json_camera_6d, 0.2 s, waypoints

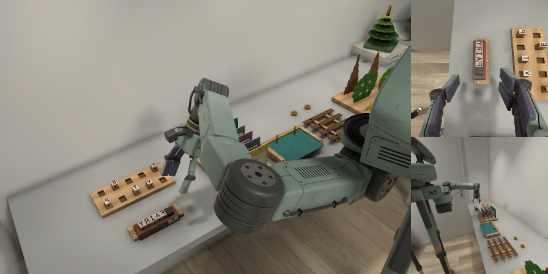R -76 111 980, -37 87 33, -54 -49 68, 69. Base. Camera 814, -6 -79 -61
{"arm": {"position": [-0.076, 0.111, 0.980], "rotation": [-0.756, -0.074, -0.651, -0.542, -0.486, 0.685], "gripper": 0.069}, "base": [0.000, 0.000, 0.000]}

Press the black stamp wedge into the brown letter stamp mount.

{"done": true}
